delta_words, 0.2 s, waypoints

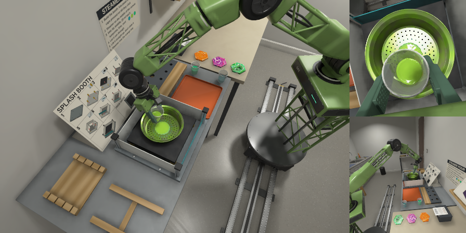R -61 754 479, 35 92 -17, -43 0 -90, 53. Base. Camera 938, 1 84 54, 100 -2 0

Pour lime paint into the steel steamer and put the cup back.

R right 60 up 14 away 83 tipaway 0 close 10 B500500500
